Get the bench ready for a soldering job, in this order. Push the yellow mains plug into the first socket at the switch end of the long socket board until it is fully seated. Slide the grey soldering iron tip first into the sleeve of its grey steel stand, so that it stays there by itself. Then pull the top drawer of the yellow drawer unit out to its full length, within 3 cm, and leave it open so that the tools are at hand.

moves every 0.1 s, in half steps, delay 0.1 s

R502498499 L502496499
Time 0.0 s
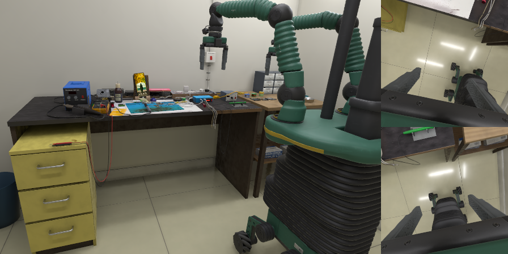C519 R625542611500600500593500537110e681475556 L529533565500600500593500537110e589474514

B502501499
B507505498
B515510496
B522515493
B529519490
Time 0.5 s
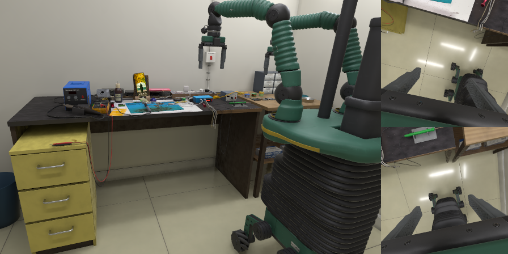C519 R623542614500600500593500537110e678475558 L527533569500600500593500537110e586474517

B535523488
B541526487
B547529486
B551532484
B554535482
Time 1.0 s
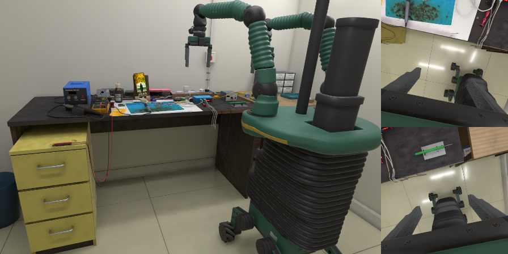C519 R607542631500600500595500532110e662475571 L509533590500600500595500532110e567474534

B557536482
B559537482
B559537481
B559537481
B558536482
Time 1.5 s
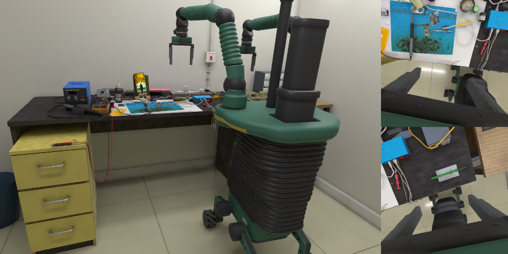C519 R586542656500600500597500525110e637475593 L485534623500600500597500525110e540474562

B555535482
B551533483
B547531485
B543527487
R505496497 B537524488
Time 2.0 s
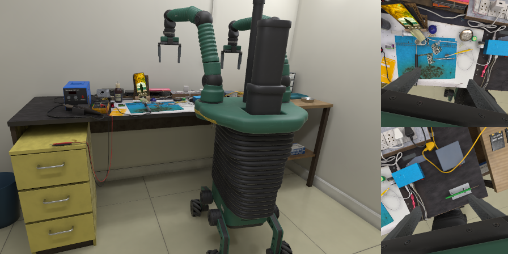C519 R568542680500600500598500519110e615475614 L466534653500600500598500519110e517474590

B530520490
B524515492
B517510495
B509506497
hold
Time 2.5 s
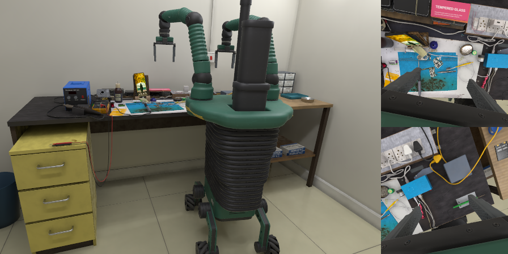C519 R561542693500600500599500516110e604475626 L457534669500600500599500516110e505474606

hold
hold
hold
hold
hold
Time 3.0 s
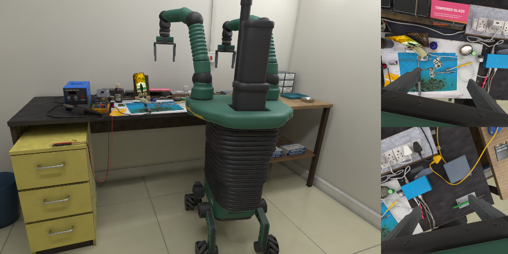C519 R561542693500600500599500516110e604475627 L458533669500600500599500516110e504474606

hold
hold
hold
R533496493 L529510515500494500495
R566496488 L558524531500486500489
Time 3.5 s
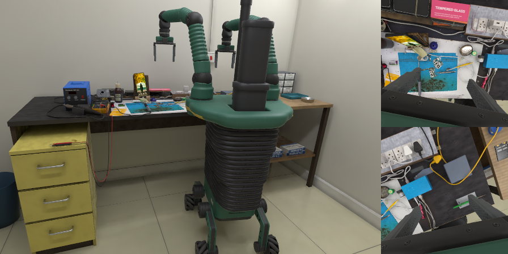C519 R561542692500600500599500516110e604475627 L458534669500600500599500517109e504474607

R596494484 L582532542500482500500
R609492481 L593536547500478500494
R614492481 L595542552502478501500
R614494479 L595542552502478501494
R614494479 L595542552500478500500
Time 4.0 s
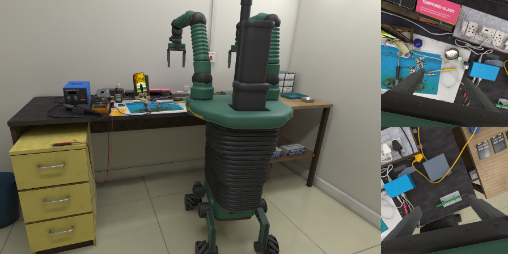C519 R587541688500600500599500516110e611471615 L479544681500600500594500534087e508474608

R614492479 L595542552500478500493
R616492481 L595542554502476501500
R616494481 L595542554502476499494
R614494479 L593542552502478499500
R614494479 L593542552502478499494
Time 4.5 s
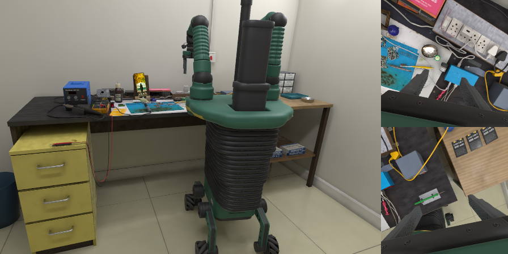C519 R616540684499600500599501516110e616470606 L503556695500600499585501553074e512477617

R614492481 L593542554502478499500
R609494481 L593542554502478499494
R592494485 L593542554502478501500
R568494486 L593542552500478500493
R538496492 L591542553501478498500
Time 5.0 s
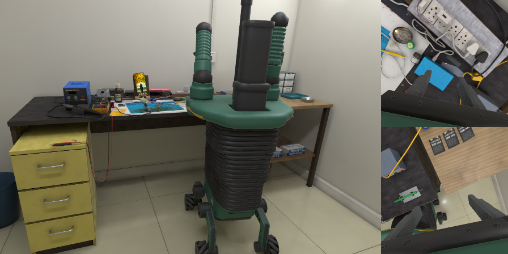C519 R642539679499600500599501516110e618470605 L528567709499600499573501569056e518484631

R514498496 L591544553502476499494
L591544553502476499500
L587540552502478499497
L573534544502482499500
L555524532502486499500
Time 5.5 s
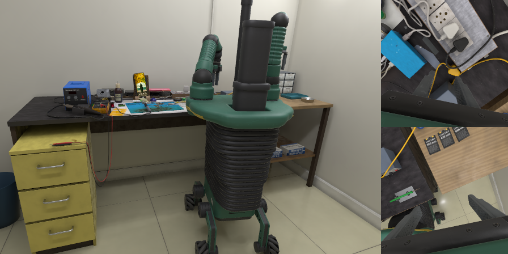C519 R646539679500600500599500516110e618470605 L551579723500600499557501582046e530500647

R497496497 L528512518
L507502506
hold
hold
L499496498
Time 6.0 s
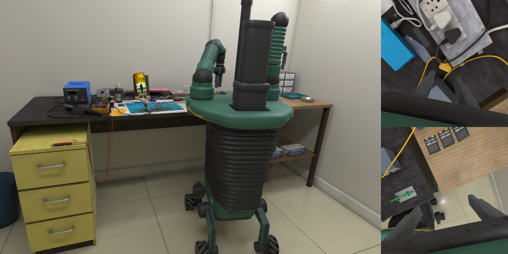C519 R646539679500600500599500516110e618470605 L557582726500600500553500585046e535507652

hold
L499496498
R497494497 L497494497
hold
hold
L499496498
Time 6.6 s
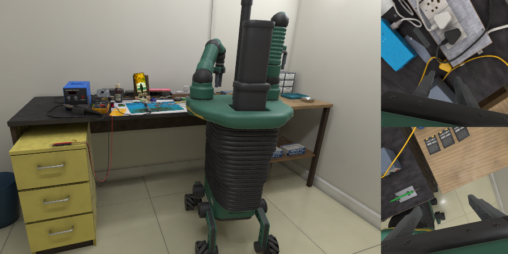C519 R646539679500600500599500516110e618470605 L557581726500600500554500584046e534507651

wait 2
L499524498
L501552498502500501500
L501566498
L501562498
L499550498
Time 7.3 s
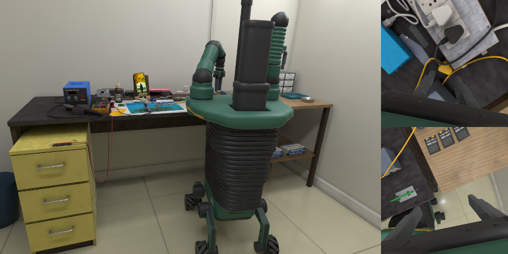C519 R646539679500600500599500516110e618470605 L557590726500600500554500584046e535508652

L499538498
L498528499
L498522499
L499514498
L499506498
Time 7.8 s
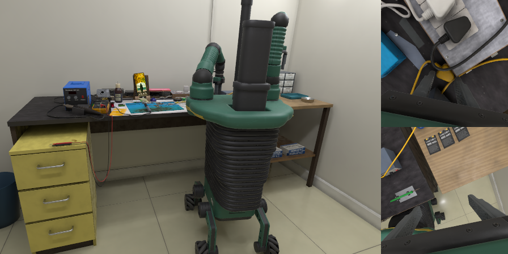C519 R646539679500600500599500516110e618470605 L557601726500600500554500584046e535511654

hold
hold
L499498498500500500460
L499498498500500500460
L499498498500500500460
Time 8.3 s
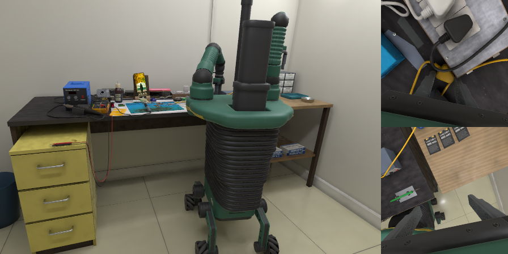C519 R646539679500600500599500516110e618470605 L557602726500600500554500584041e535511654

L499498498500500500490
L499498498500500500490
L499498498500500500490
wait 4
L498488485
L498478472
L498470462500498500500
L496462462500496500500
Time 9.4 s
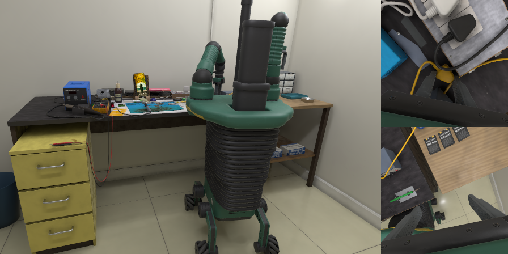C519 R646539679500600500599500516110e618470605 L557601724500600501554500584040e535508652

L488440470498488499500
L475420478498480499500
L458424486498470499500
L445444488500464500500
L433466493500460500500
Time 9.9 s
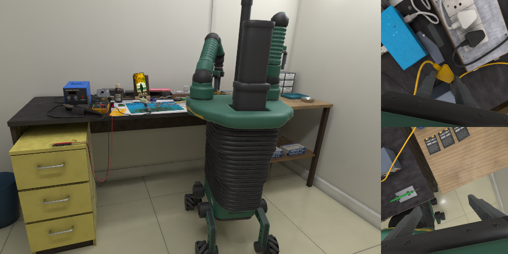C519 R646539679500600500599500516110e618470605 L552586717500600501541499591040e532496644

L428482496498460501500
L426490497498460501500
R499496498 L426492497500462500500
L424490497502462501500
L424490497500460500500
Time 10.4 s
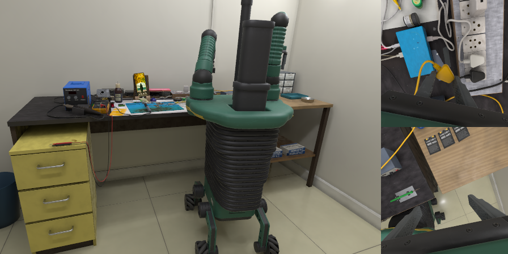C519 R646539679500600500599500516110e618470605 L535581717500600500507500600040e527493641

L424492497499460502500
L425492499499460502500
L426490497500462500500
L424490497500460500500
L426490497500460500500
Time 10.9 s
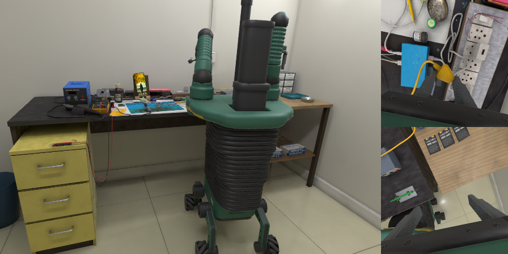C519 R646539679500600500599500516110e618470605 L515579717500600500471500596040e521492641

L426492497500460500500
L426492497502462501500
L428492498502462501500
L438490497499468502500
L455492498499476502500
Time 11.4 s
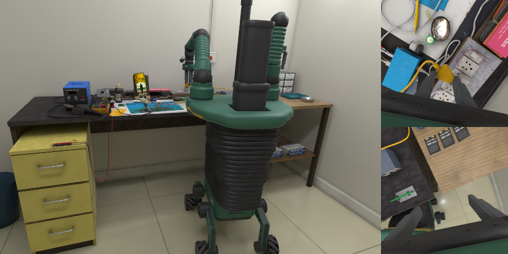C519 R645539679500600500599500516110e618470605 L496578716500600500439500580040e515493642

L474496497
L492496500500496500500
hold
hold
hold
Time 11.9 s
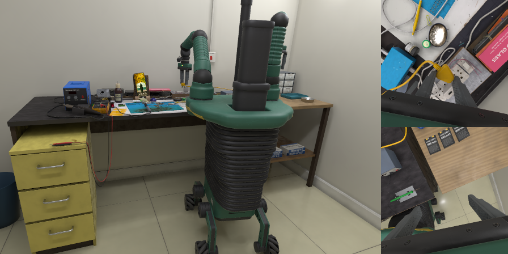C519 R645539679500600500599500516110e618470605 L490577716499600499431500572040e513494643

L492498514502502501500
L482500532502504499500
L477506543
L478514541
L486524527
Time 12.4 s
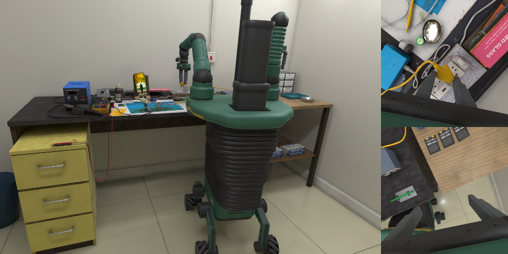C519 R645539679500600500599500516110e618470605 L488578722500600500432500574040e510500648

L492530514
L496530507
L497530503
L500528500
L501526498
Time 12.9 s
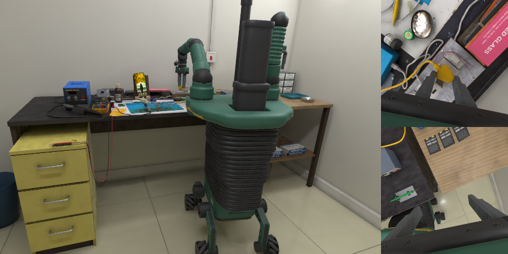C519 R645539679500600500599500516110e618470605 L485586727500600500432500574040e508507653

L501520498
L499516498
L499512498
L501508498
L501504498
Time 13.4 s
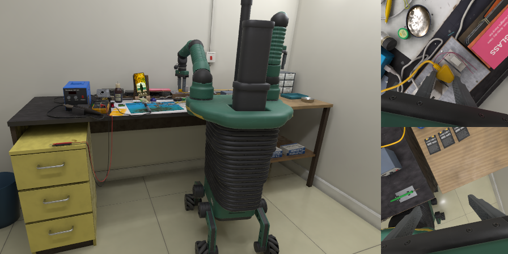C519 R645539679500600500599500516110e618470605 L485592727500600500432500574040e509508653

hold
hold
L499498498
L499494498
L499492498
hold
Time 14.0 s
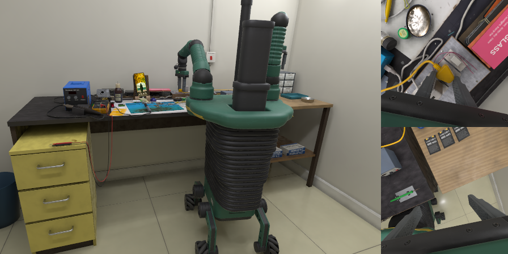C519 R645539679500600500599500516110e618470605 L485591727500600500432500574040e509508653

hold
L499492498500500500510
L499492498500500500507
hold
hold
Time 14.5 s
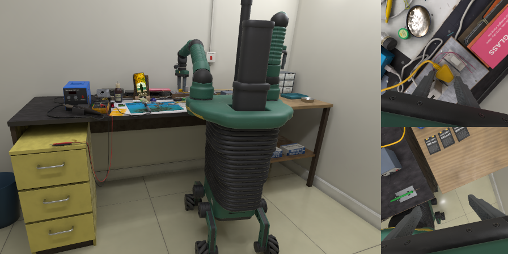C519 R645539679500600500599500516110e618470605 L485591727500600500432500574047e509507653

L501484498
L501456496
L501430490499504502500
L497420480501512502500
L492426464501522504500
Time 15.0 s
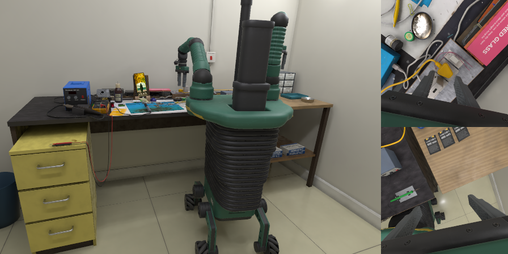C519 R645539679500600500599500516110e618470605 L485581726499600500434499575047e509505652

L484442446500532506500e500438450
L476464433500538508500
L468484424502538509500
L464498421502538507497
L465502419500538506497
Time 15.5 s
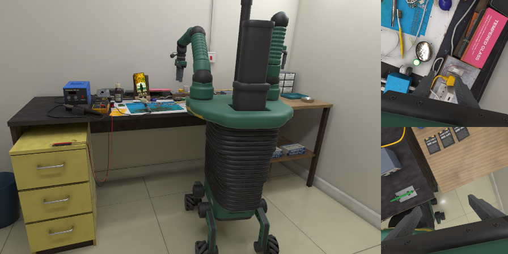C519 R645539679500600500599500516110e618470605 L479571711493600504459494591047e510489638

L464502421500538508500
L464502421500538508500
L464502421500538508500
L464502421502538509500
L464502421502538509500
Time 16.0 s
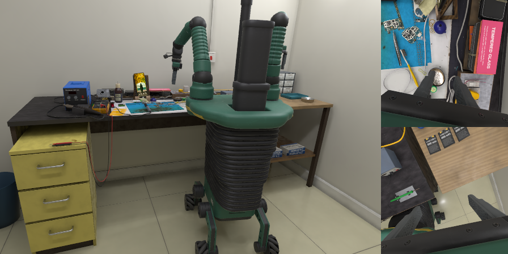C519 R645539679500600500599500516110e618470605 L470573691488599508493491599044e509478620

L466502422500536508500
L466502422500536508497
L464502421500538508497
L464502421500538506500
L466502422500538506500
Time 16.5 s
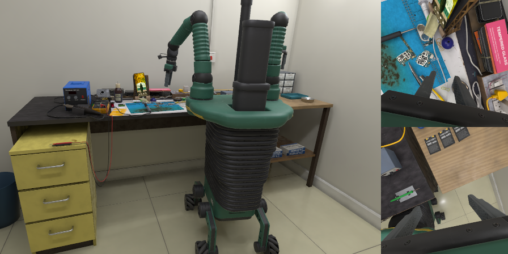C519 R645539679500600500599500516110e618470605 L461574671485598514528490596041e510472604

L466502422502538509500
L466502422502538509500
L466502422500538508500
L466502422500538508500
L464502421502538509500
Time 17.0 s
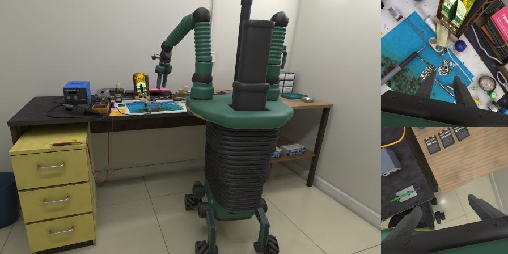C519 R645539679500600500599500516110e618470606 L452575651484596521559492580041e513470592

L466502422502538509500
L466502422500538508497
L466502422500538508500
L466502424500538508500
L468502424502538509500
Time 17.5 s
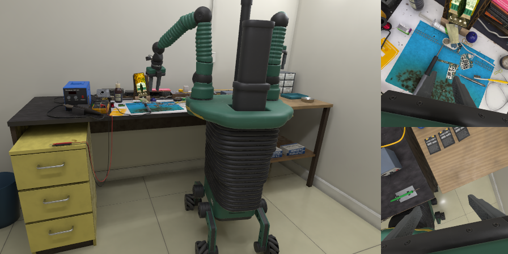C519 R645539679500600500599500516110e618470606 L444577631486595528583496556038e514470585

L470502431502534509500
L476502445500528506500
L485502465499518504500
L494500484
hold
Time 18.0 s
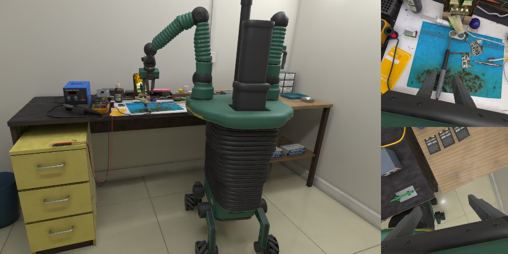C519 R645539679500600500599500516110e618470606 L438578617488594532594500535038e511470587

hold
hold
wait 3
L502498501
hold
hold
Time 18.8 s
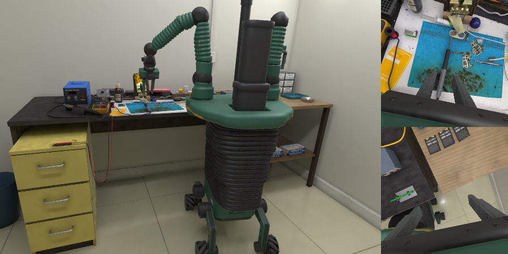C519 R645539679500600500599500516110e618470606 L438578617488594532594500535038e511470587

hold
L501526498
L501556498500500500497
L500580500
L498584501500500500500
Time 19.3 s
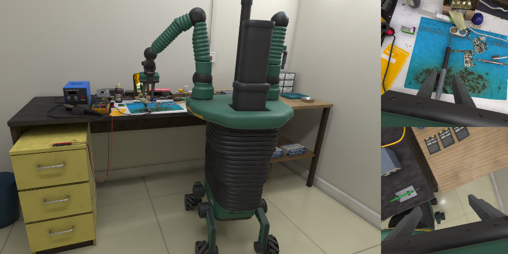C519 R645539679500600500599500516110e618470606 L438585618488594532594500535035e507471591

L497572503
L497554510500500500495
L497534510
L498520506
L499510502
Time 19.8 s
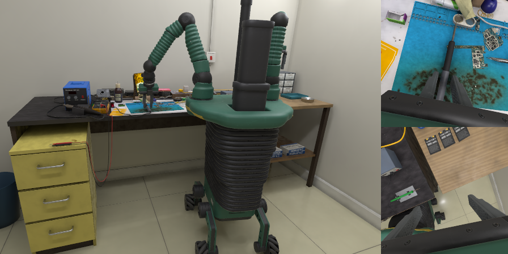C519 R645539679500600500599500516110e618470606 L437601620489594532594499534030e494476603

L502504501
hold
hold
L500496500
L500498500500500500470
hold
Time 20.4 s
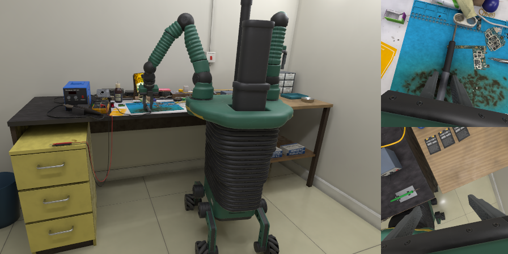C519 R645539679500600500599500516110e618470606 L436602620489594532594500535030e492476604

hold
hold
hold
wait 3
L493466496
L483436493
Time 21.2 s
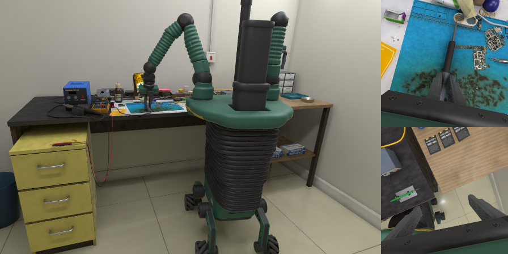C519 R645539679500600500599500516110e618470606 L436602620489594532594500534015e492477604

L465418490502496501500
L448416491504490501500
L431416493504486501500
L421418494503482503500
L414420494503480503500
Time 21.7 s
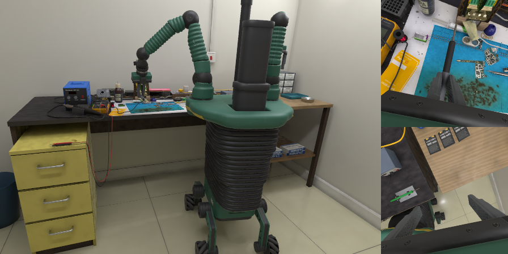C519 R645539679500600500599500516110e618470606 L424582618486593533591500541015e498474599

L414420494503480503500
L413420492505480504500
L411424491505480504500
L406432486505482504500
L400442480503484503500
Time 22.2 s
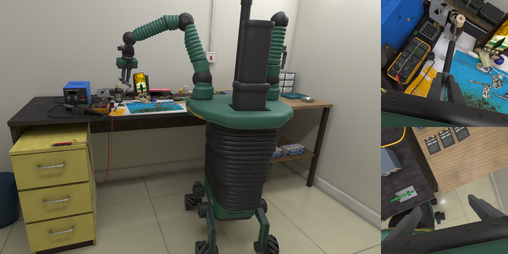C519 R645539679500600500599500516110e618470606 L401562617478592532582500557015e492476603

R501498498 L395456474
L392468469501496502500
L392480465
L395486461
L410492466
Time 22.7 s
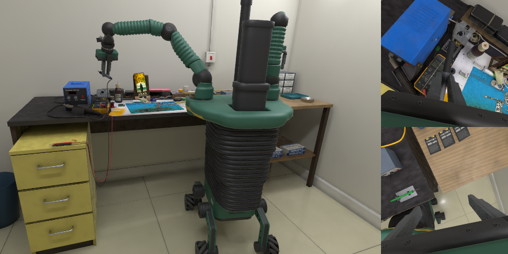C519 R645539679500600500599500516110e618470606 L374553610477592531579499561015e470489604

L431494472
L461494485
L487494494
hold
hold
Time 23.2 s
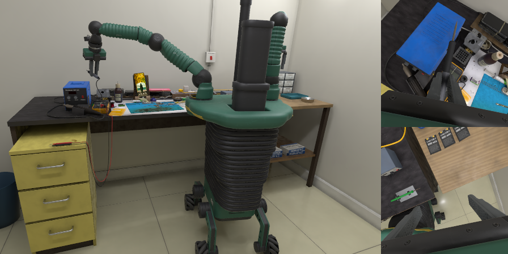C519 R645538679500600500599500516110e618470606 L362553605475592532579500561015e455503596

hold
hold
hold
hold
L506496500 B500501500
L508496500 B500503500
